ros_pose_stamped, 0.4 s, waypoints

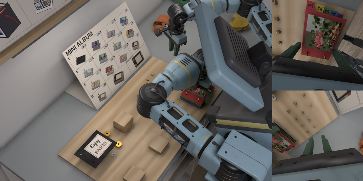R 557 -223 109, 0 -1 -100, 91 -41 1, 27. L 371 -102 47, 3 2 -100, -100 0 -3, 110. Base. Camera 15 846 1224, 37 -53 -76, -82 -58 0
right_pose: {position: {x: 0.5574, y: -0.2229, z: 0.1090}, orientation: {x: 0.841, y: 0.541, z: -0.002, w: 0.005}}
right_gripper: {position: 0.0273}
left_pose: {position: {x: 0.3708, y: -0.1020, z: 0.0465}, orientation: {x: -0.709, y: 0.705, z: -0.003, w: 0.015}}
left_gripper: {position: 0.1100}
base: {forward: 0.0000, left: 0.0000, turn_left: 0.000}

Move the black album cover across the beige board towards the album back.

right_pose: {position: {x: 0.5515, y: -0.2063, z: 0.1062}, orientation: {x: 0.841, y: 0.541, z: -0.002, w: 0.005}}
left_pose: {position: {x: 0.3747, y: -0.0916, z: 0.0779}, orientation: {x: -0.709, y: 0.705, z: -0.003, w: 0.015}}
base: {forward: -0.0002, left: 0.0001, turn_left: 0.000}
